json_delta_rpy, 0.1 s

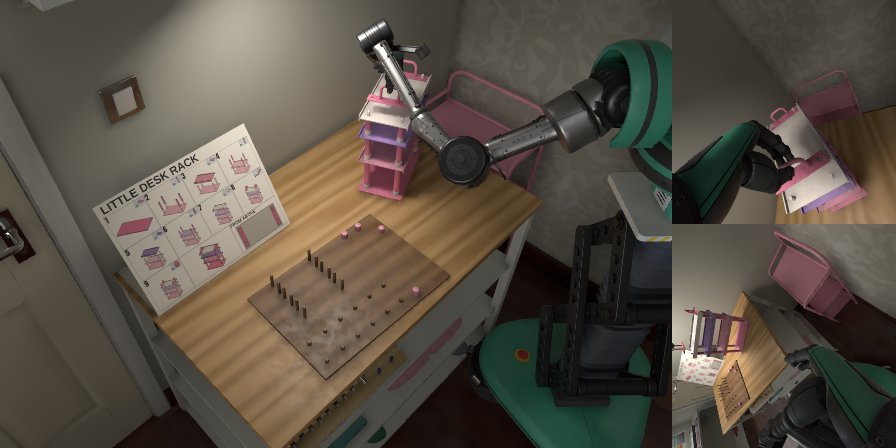R 306 -50 255, -49 86 -13, 64 26 -72, 96, tips 15 -12 123, 21 106 124, 4 106 125, -13 107 122, -28 104 102. L 344 595 349, 5 -1 -100, -94 35 -5, 2, tips 15 -38 124, 23 -55 125, 6 -54 125, -11 -42 56, -22 -42 51. Base. Camera -848 728 1152, 68 0 -74, 0 -100 -1

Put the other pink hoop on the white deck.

{"left": {"position": {"x": -0.1, "y": 0.0, "z": -1.7}, "grip": 0.00}}
